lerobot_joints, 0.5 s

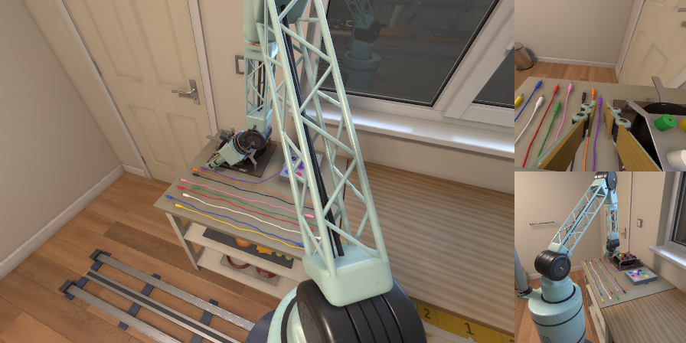R joints 19 47 128 125 42 7, 798 -61 866, 60 38 -70, 53 -85 0, 21. Torso joints 128. Base. Camera 49 166 1560, 60 -38 -71, -54 -84 0
{"j1.pos": 18.5, "j2.pos": 46.8, "j3.pos": 127.6, "j4.pos": 124.6, "j5.pos": 42.0, "j6.pos": 6.6, "grip.pos": 12, "t1.pos": 127.8, "forward.pos": 0.0, "left.pos": 0.0, "turn_left.pos": 0.0}

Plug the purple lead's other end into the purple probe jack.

{"j1.pos": 18.4, "j2.pos": 54.5, "j3.pos": 125.5, "j4.pos": 129.2, "j5.pos": 54.7, "j6.pos": 0.2, "grip.pos": 12, "t1.pos": 127.8, "forward.pos": -0.1, "left.pos": 0.0, "turn_left.pos": 0.0}
